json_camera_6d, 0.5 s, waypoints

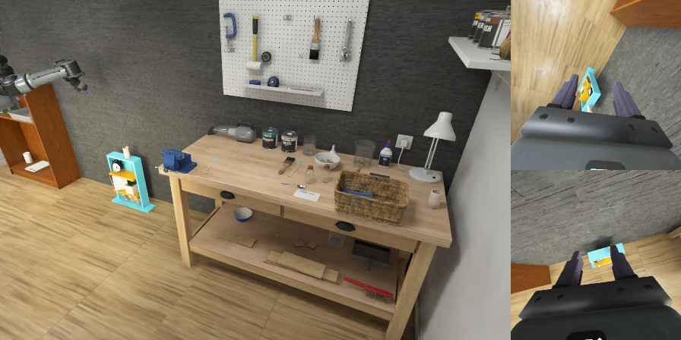R -1291 -603 2420, 34 37 87, 86 26 -44, 50. L -1837 -579 2434, 5 76 65, 11 -65 75, 62. Base. Camera 1812, 0 -87 -50
{"right": {"position": [-1.291, -0.603, 2.420], "rotation": [0.388, -0.892, 0.234, 0.859, 0.257, -0.443], "gripper": 0.050}, "left": {"position": [-1.837, -0.579, 2.434], "rotation": [-0.992, -0.035, 0.121, 0.114, -0.651, 0.751], "gripper": 0.062}, "base": [0.000, 0.000, 0.000]}

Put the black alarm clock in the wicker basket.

{"right": {"position": [-1.290, -0.602, 2.420], "rotation": [0.387, -0.892, 0.234, 0.859, 0.257, -0.443], "gripper": 0.050}, "left": {"position": [-1.836, -0.578, 2.433], "rotation": [-0.992, -0.035, 0.121, 0.114, -0.650, 0.751], "gripper": 0.062}, "base": [0.001, 0.031, 0.011]}
